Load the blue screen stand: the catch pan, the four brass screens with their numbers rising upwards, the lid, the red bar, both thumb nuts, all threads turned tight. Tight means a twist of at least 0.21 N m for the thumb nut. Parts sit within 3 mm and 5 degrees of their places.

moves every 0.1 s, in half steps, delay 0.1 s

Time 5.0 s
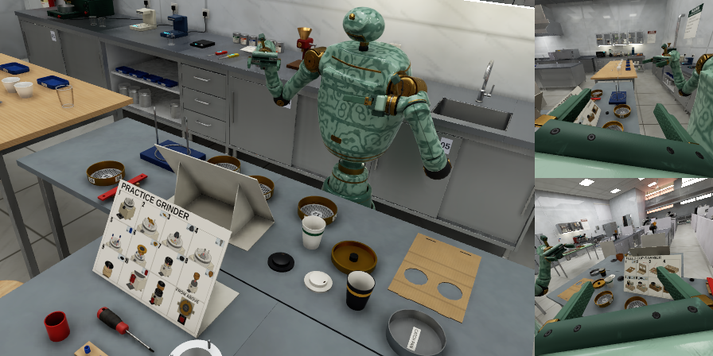C532 R500628676496507400400499504110e527688754 L574623586414507551551526582110e661679571

hold
R501492501e503488514 L501492501e513486499
R503478503e509464534 L501478501e533458496
R503462503e510442544 L503460503e542434494
R503452503e509432542 L503452503e540424494
R500452500e506432537 L501452501e535426496
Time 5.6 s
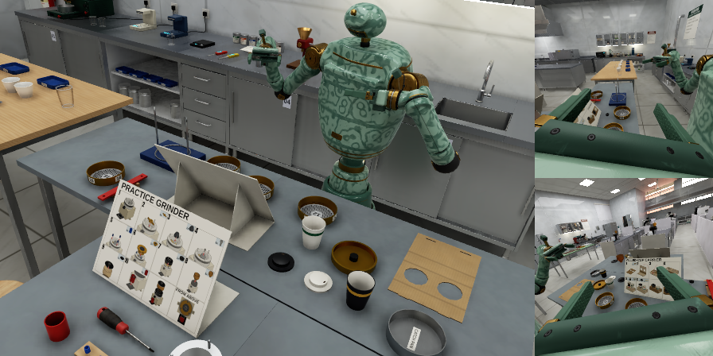C532 R500620677496507400400499504110e528677762 L575616586414507551550527582110e668666570

R499462499e510440530 L499462499e530436501
R499476499e513456524 L497478497e525452503
R500492500e510478516 Le518474501
hold
R499500499
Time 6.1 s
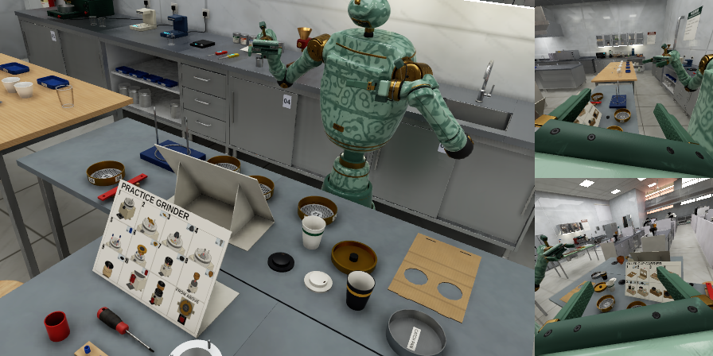C532 R500615677496508400400499504110e530667767 L575611586414507551550527582110e673656570

hold
hold
B501502501
B504510506
B508521512
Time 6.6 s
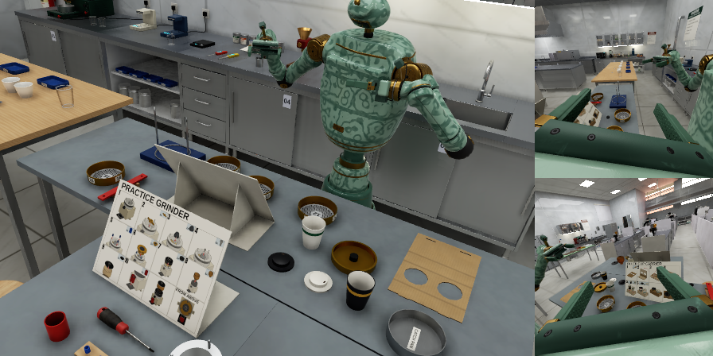C532 R500615676496507400400500504110e530668767 L575611585414507550550527582110e674656570

B513531519
B517541524
B520550529
B522556533
B523560535
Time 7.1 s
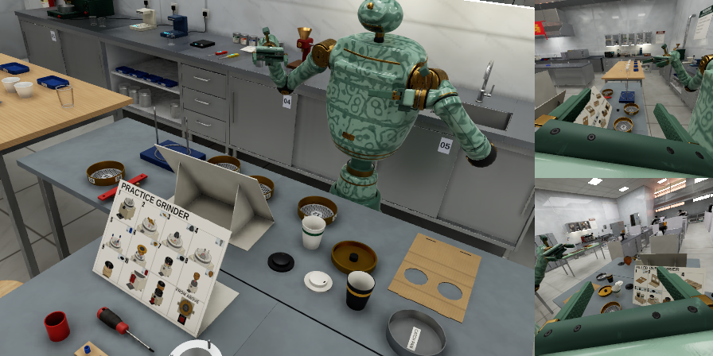C532 R508615646504507400400500496110e530668743 L590611562410507543543527586110e688656556

B524562536
B524563537
B523562537
B522558534
B521553531
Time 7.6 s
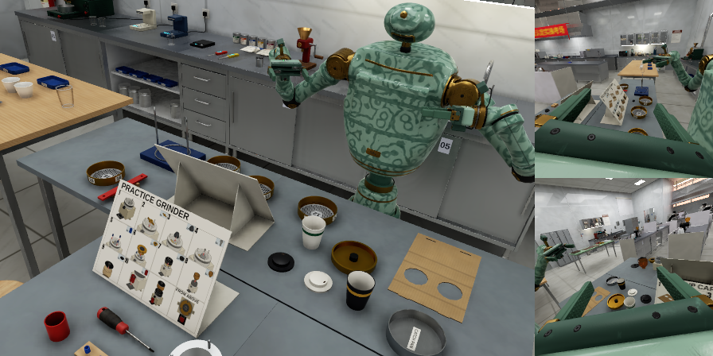C532 R526615599518508402402500482110e535668699 L619611527405507531531527591110e716656535

B518545526
B514535521
B510525515
B506514509
hold
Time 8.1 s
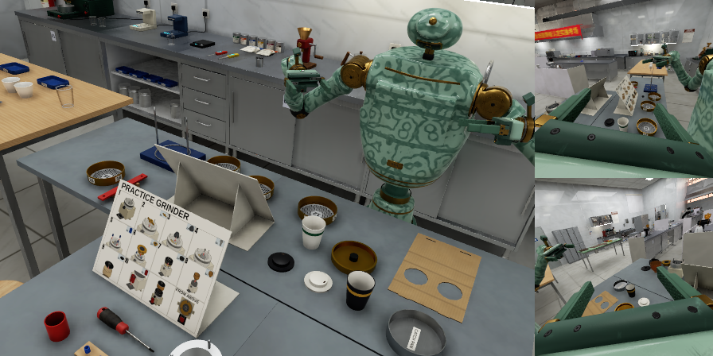C532 R541615573525508404403499475110e542667670 L639611508403507523524527593110e737656523

hold
hold
hold
hold
hold
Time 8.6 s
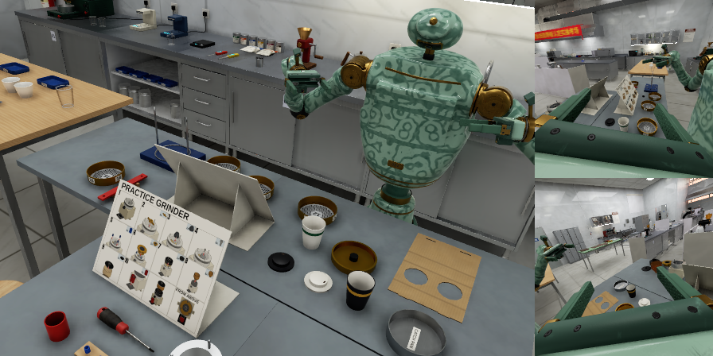C532 R540615573525508404403499474110e542667669 L639611508403507523524527593110e738656523

hold
hold
R502498499
R507496496496496500500
R513490491491494500500e501502497
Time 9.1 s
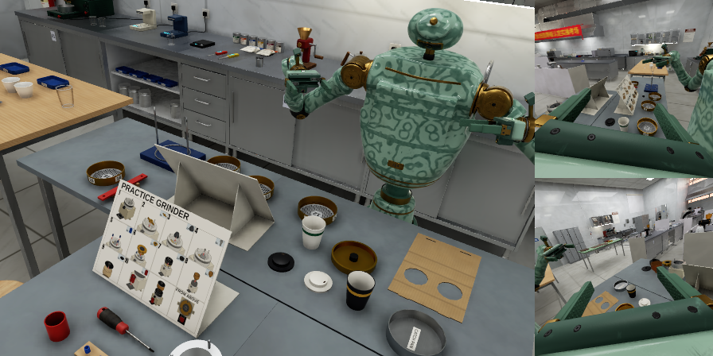C532 R541615573526507404403499474110e542667669 L639611508403507523524527593110e738656523

R519486485486490499500e499500498
R525480482480488497500e499502498
R528474481475486495500e499506494
R529470478469486494500e500506491
R528468476467488488500e502506490
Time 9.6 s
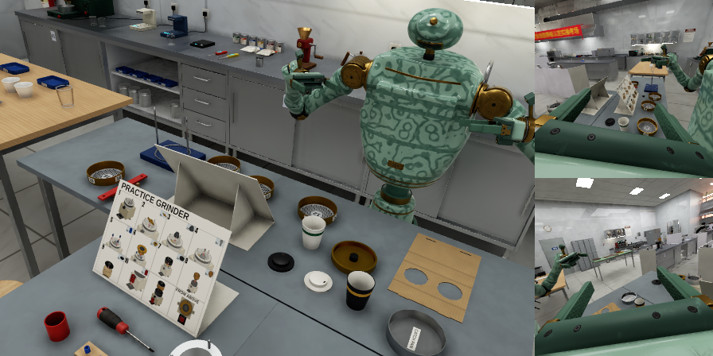C532 R547610568535490407406496465110e542668667 L639611508403507523524527593110e738656523

R521466475466492482500e502508490
R514468475465496478500e503508489
R500474470467504472500e503510489
R487486466472510465500e502510487
R474504459481516460500e502510487
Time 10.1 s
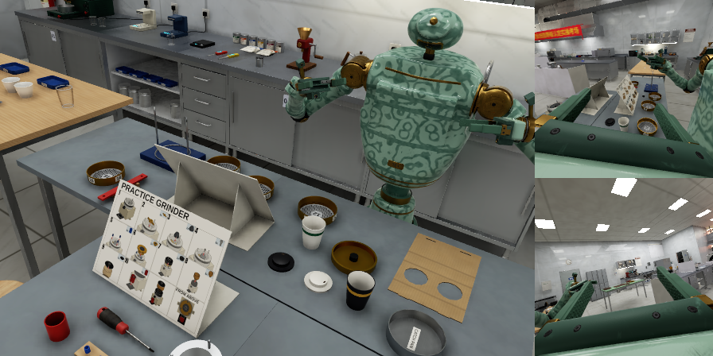C532 R550603560532457416407503463110e542669665 L639611508403507523524527593110e738656523

R465526451492524459500e503508489
R461554444504530457500
R462586441519532458500e506510490
R470618439534532462500e502508492
R485650442550530467500e501504493
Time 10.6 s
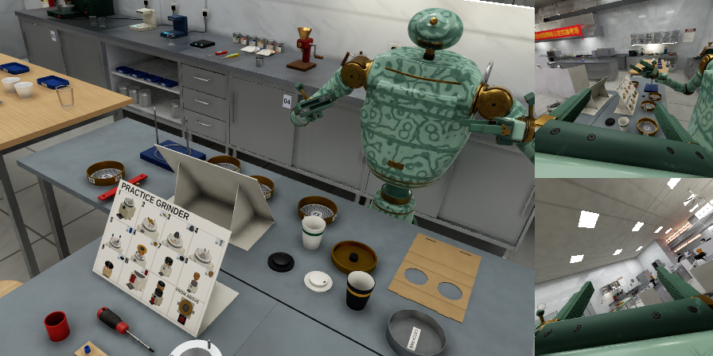C532 R541621545490457410409541490110e544673660 L639611508403507523524527593110e738656523

R504674452561526474500e501504493
R524688469570518483500e501502493
R544694488577510491500e499502494
R560690511580502496500e499500494
R571682532581496503500e499502494
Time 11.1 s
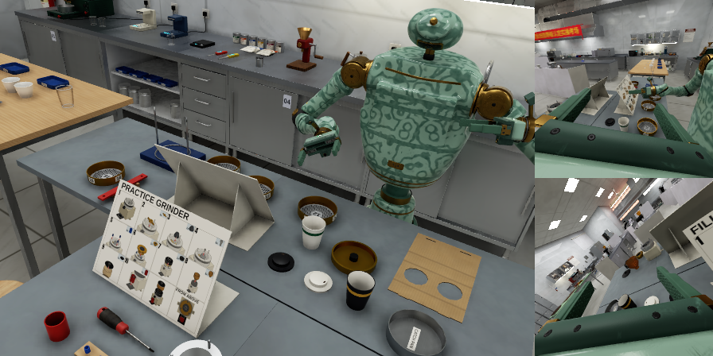C532 R547664538473512404416546529110e545675659 L639611508403507523524527593110e738656523

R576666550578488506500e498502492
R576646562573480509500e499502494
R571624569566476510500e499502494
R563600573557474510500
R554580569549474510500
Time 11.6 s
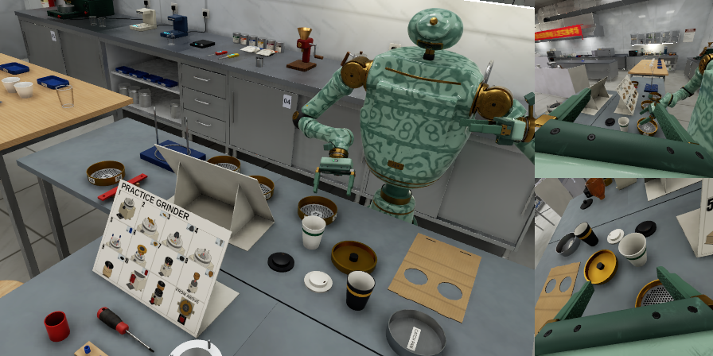C532 R566703553482567428409516537110e545675658 L639611508403507523524527593110e738656523

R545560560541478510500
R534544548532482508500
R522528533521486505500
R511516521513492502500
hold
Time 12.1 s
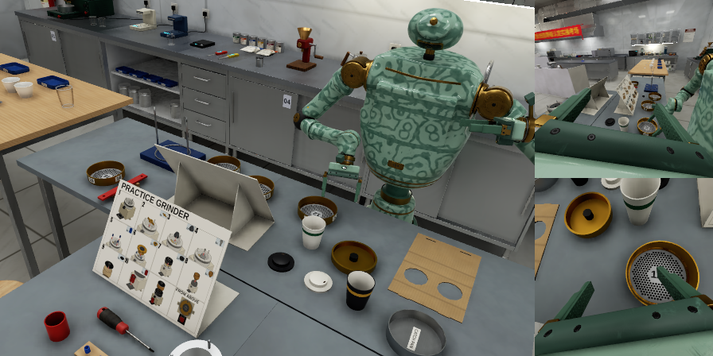C532 R576716567488584447403500523110e546676658 L639611508403507523524527593110e738656523

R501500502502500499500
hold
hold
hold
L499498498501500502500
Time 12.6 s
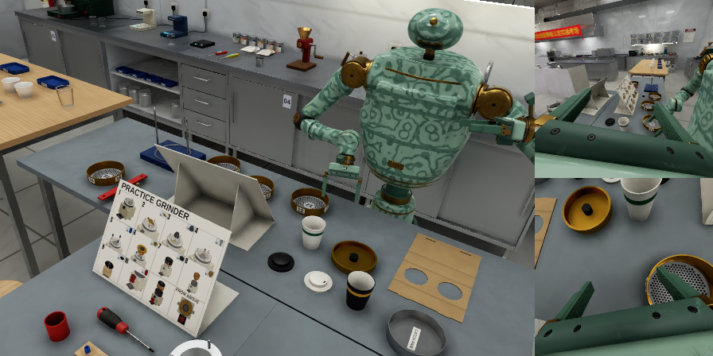C532 R576717567488585449403500523110e546676658 L639611508403507523524527593110e738656523

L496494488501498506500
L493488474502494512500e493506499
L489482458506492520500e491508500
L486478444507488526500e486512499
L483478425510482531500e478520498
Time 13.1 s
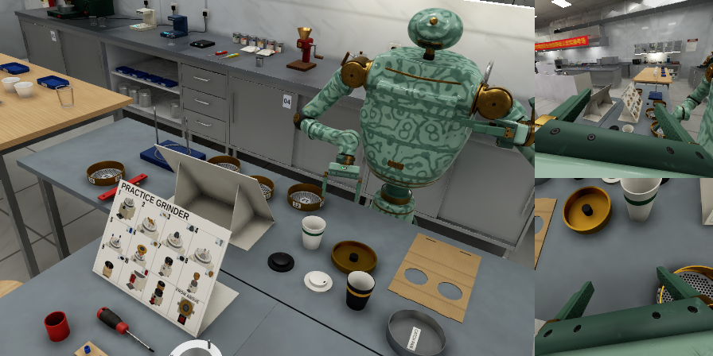C532 R576717567488585448403500523110e546676658 L637608502402496519517526595110e737657522

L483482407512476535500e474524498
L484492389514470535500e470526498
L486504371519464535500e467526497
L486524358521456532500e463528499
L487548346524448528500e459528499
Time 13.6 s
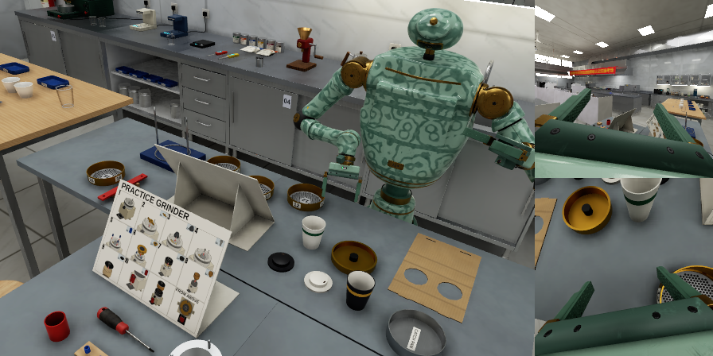C532 R576717567488585448403500523110e546676658 L633607474406466492486515598110e729663521

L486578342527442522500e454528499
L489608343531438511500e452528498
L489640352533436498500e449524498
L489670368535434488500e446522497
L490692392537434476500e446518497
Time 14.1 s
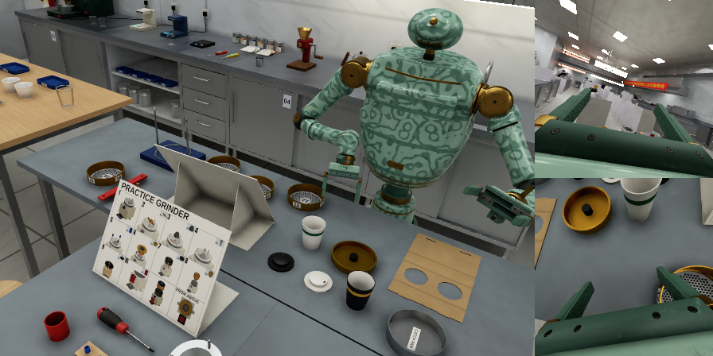C532 R576717567488585448403500523110e546676658 L629633435429466439438490578110e716671521

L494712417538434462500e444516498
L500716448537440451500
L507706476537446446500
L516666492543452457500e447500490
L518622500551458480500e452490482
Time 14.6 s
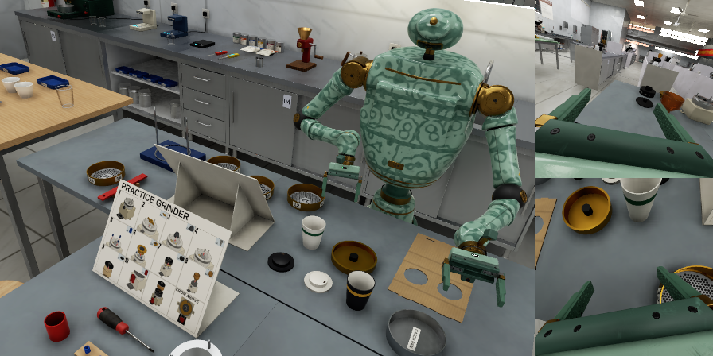C532 R576717567488585449403500523110e546676658 L628686419468511406406503533110e700676521

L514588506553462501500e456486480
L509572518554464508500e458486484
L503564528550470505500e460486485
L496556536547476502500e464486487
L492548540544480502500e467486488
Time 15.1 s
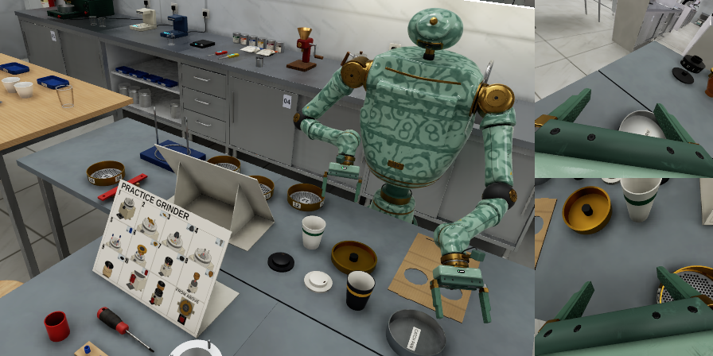C532 R576717567488585448403500523110e546676658 L631709424498556417400496499110e687672516

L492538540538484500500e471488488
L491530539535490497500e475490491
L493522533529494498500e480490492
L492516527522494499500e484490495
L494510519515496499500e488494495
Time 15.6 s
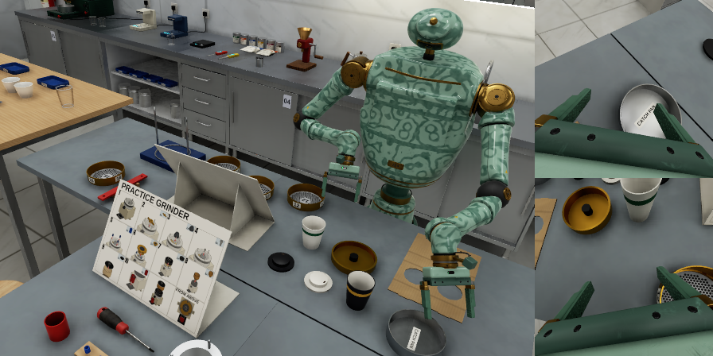C532 R576717567488585448403500523110e546676658 L629716433506576435401499489110e682670514

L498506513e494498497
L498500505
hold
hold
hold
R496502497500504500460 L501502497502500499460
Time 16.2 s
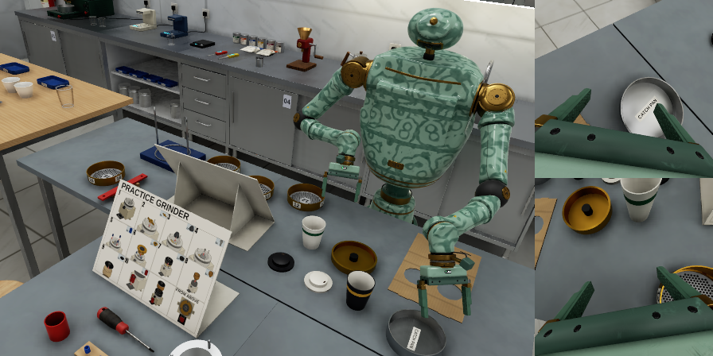C532 R576717567488585448403500523110e546676658 L628717435507579439401500488110e681669514

R493508495500508500460 L501506497502500499460
R484514491500516500460 L502512495500500500460
R475516486500522500460 L500518491500500500460
R466516486500530500465 L501522488
R460514492500534500500 L499524489
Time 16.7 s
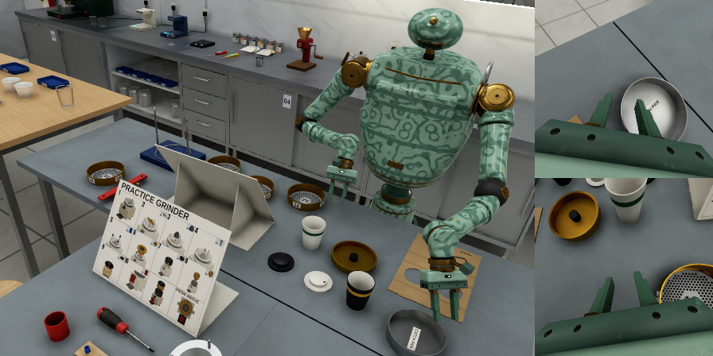C532 R571720564480585451408500538030e550679656 L629721433508579439401501488030e679668513

R458506506500538500500 L501526493
R464496521501538502500 L500530496
R472488537501538502500 L501536497
R482484548501538502500 L500538500
R489488551501536502500 L500530500
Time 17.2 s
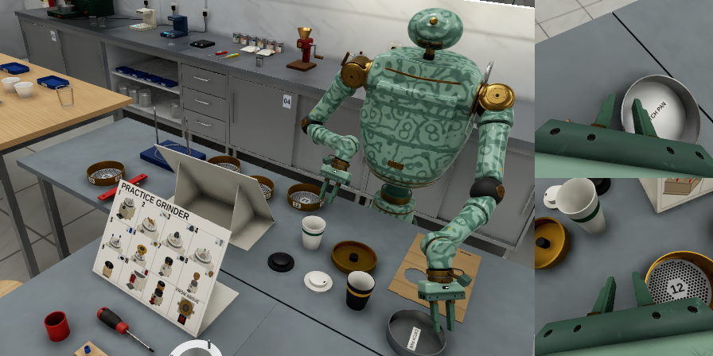C532 R563720569466585460424499564030e556682658 L629729431508579439401501488030e676667513

R490492546500530500500 L500518500500500500470
R493496533500522500500 L500508500
R494500523501516502500
R497504511
R499506503
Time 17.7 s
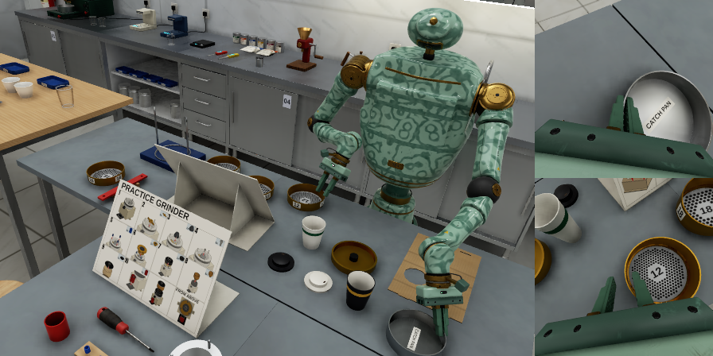C532 R561718579457585468439499579030e563683664 L629732431508579439401501488004e673666513

R500504500500500500500 L501496502
L501488502
R500498500 L500468500500504500500
L500450500498508501500
L506434511499514503500
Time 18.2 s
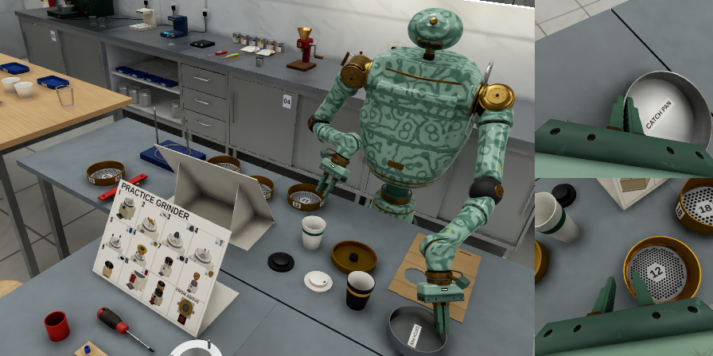C532 R561719579457585469439499579030e564682664 L628728431507579439400501490004e675667513

L511428526501520502500
L522426545500526500500
L530430565500530500500
L536434581498532501500
L538440589498532501500
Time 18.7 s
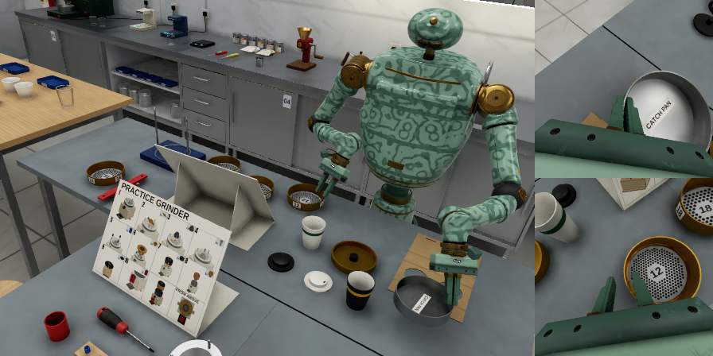C532 R561719578457585469439499579030e564682664 L634708445491579439401500515004e701671516

L538448593500530500500
L535452597502530499500
L531458601502532499500
L528464600500532500500
L524470592500526500500
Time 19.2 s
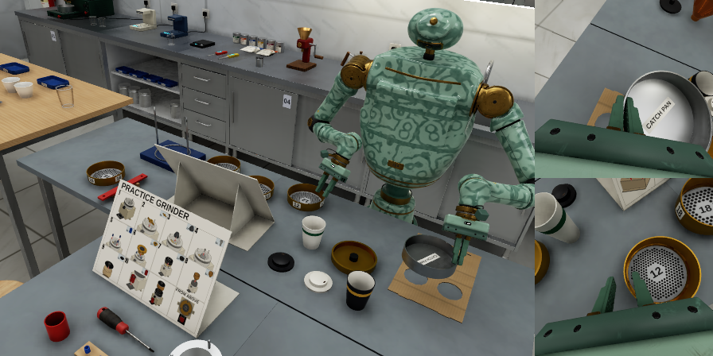C532 R561719578457585469439499579030e564682664 L642697467476579443408501540004e721668521

L519476578500522500500e554476517
L513482554503516501500e536482513
L508490532503510501500e522486507
L502494517
hold
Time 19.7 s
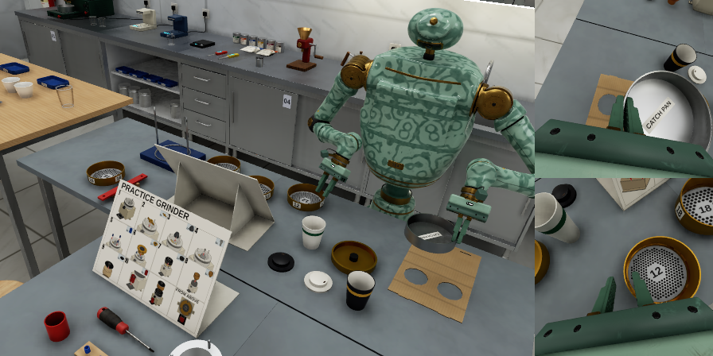C532 R561719579457585469439499579030e564683664 L646693482468579448415501553004e734662524

hold
hold
R496508497
R493518495
R491532491
R490542489
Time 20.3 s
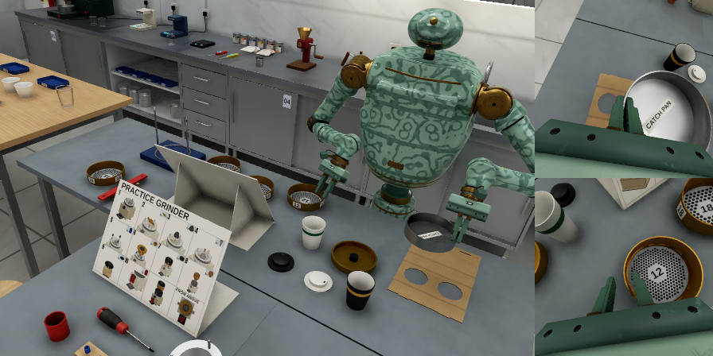C532 R560722578457585469439499579030e562682664 L646693482468579448415501553004e734662524

R494544492499500498500
R497540499
R501530502
R501520502500500500500
hold
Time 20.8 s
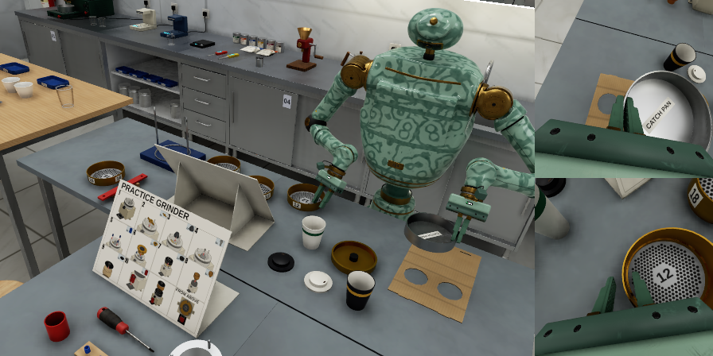C532 R558731577457585468439499580030e560682663 L646693482468579448415501553004e734662524

R500502500
hold
R500500500500500500470
hold
hold
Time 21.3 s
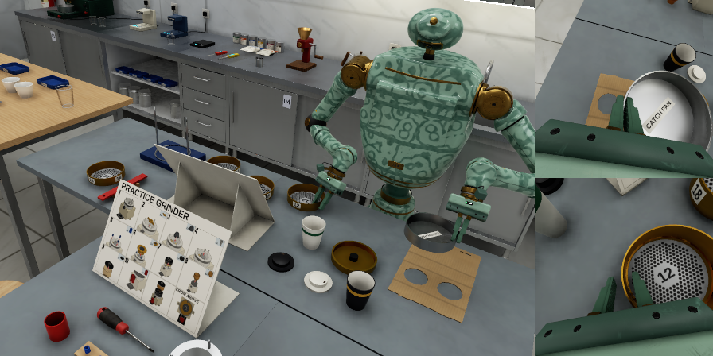C532 R558733577457585469439499580004e560682663 L646693482468579448415501553004e734662524

hold
R500496500
R500490500
R501476502500498500500
R501460502501494502500
R499444494501486502500
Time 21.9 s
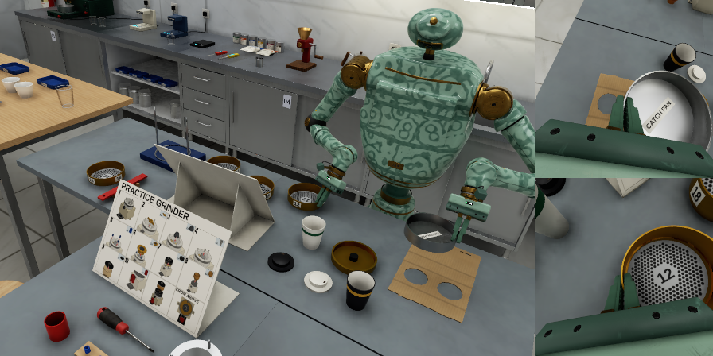C532 R558730577458585468439500579004e560682663 L646693482468579448415501553004e734662524

R492432481501478502500
R480428463501472502500
R471430445500466500500
R463434429500462500500
R458438420501460502500
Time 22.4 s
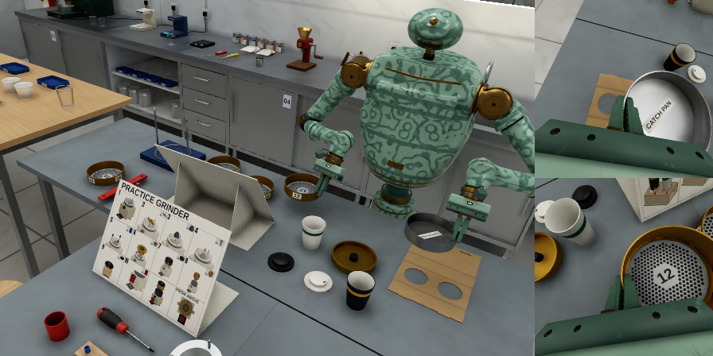C532 R555714569465585460424499565004e551679659 L646693482468579448415501553004e734662524

R462436423499460503500
R473428433499460503500
R488418447501462502500
R504404461501462502500e459468447
R517396473498462501500e459464449
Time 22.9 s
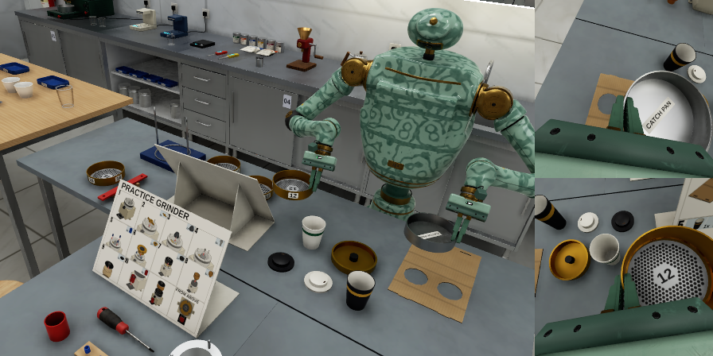C532 R547694550483585451405499531004e533669640 L646693482468579448415501553004e734662524

R525392480498460501500e459456447
R527392483501460502500e456446442
R530392484501462502500e459440440
R529400487501464502500e466440444
R526412489500468500500
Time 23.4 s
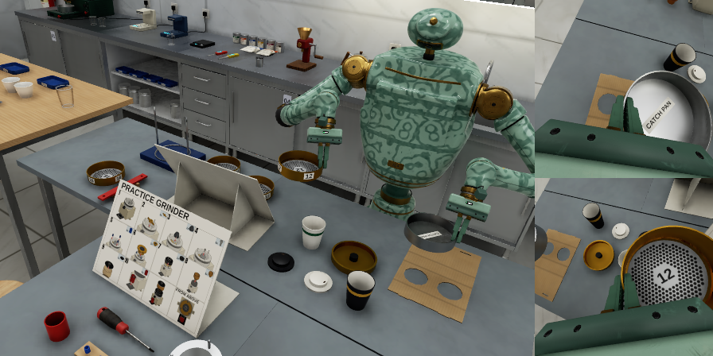C532 R553669544499585448400499500004e525659629 L646693482468579448415501553004e734662524

R518434491500476500500
R512454493498486501500
R508474498498492501500
hold
hold
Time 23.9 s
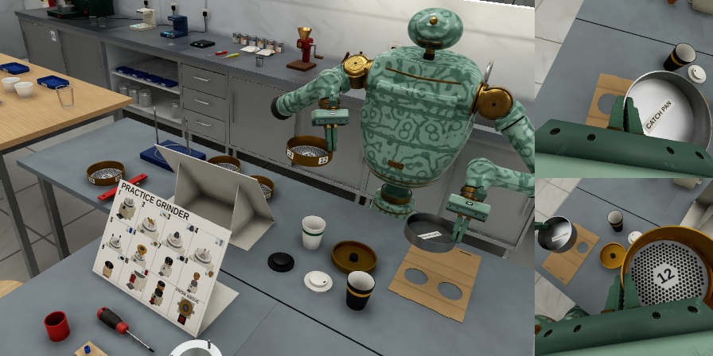C532 R557653542510585448402499481004e520648620 L646693482468579448415501553004e734662524

hold
hold
B500497500
B500493500
B500490500
B499486500
